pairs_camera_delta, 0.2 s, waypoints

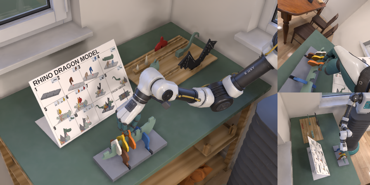R -38 144 1294, -7 70 71, -77 41 -48, 0, tips 15 36 124, 16 56 125, 7 44 71, -10 40 63, -22 39 57. Base. Camera 1152, 3 -72 -70

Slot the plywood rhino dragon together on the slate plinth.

position x=+0 y=+0 z=+0 grip=+1 thumb thumb_x=+0 thumb_y=-2 thumb_z=+0 index index_x=+0 index_y=+2 index_z=+0 middle middle_x=+0 middle_y=+0 middle_z=+1 ring ring_x=+0 ring_y=+0 ring_z=+0 little little_x=+0 little_y=+0 little_z=+1 | base forward=+0 left=+0 turn_left=+0.0
